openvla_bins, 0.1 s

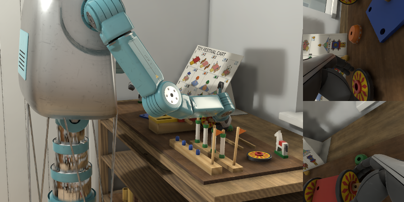R 221 68 1840, -53 8 84, 75 50 43, 77, tips 15 1 124, 21 94 125, 4 93 125. L 52 5 2210, 15 71 69, -95 -8 29, 95, tips 15 8 124, 21 -102 125, 4 -101 125. Base. Camera 1307, 2 -97 -23

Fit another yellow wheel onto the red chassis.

128 128 128 128 128 128 218 128 126 128 128 130 128 128 130 128 128 129 128 128 128 128 252 128 128 128 128 128 128 128 128 128 128 128 128
